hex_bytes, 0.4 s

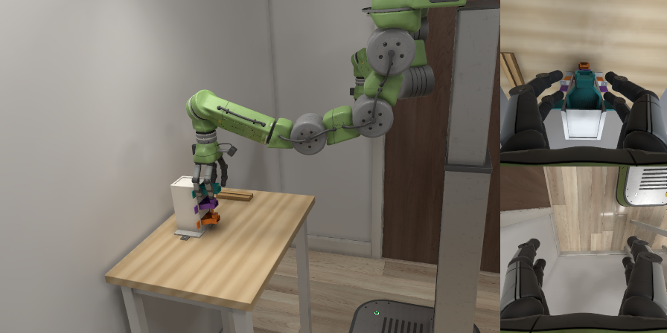R 436 576 1903, 0 100 0, -38 0 -92, 126, tips 18 -74 147, 18 74 147, -18 74 147, -18 -74 147. L -164 556 1256, -2 100 1, -38 0 -92, 62, tips 18 39 146, 18 -39 146, -18 -41 147, -18 42 146. Camera 1502, -3 37 93, 100 9 0

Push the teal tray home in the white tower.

8008008008008008000008008008008008008008008008008008008008FE8097E87F78428029A38007938048008708058008618008007AB800
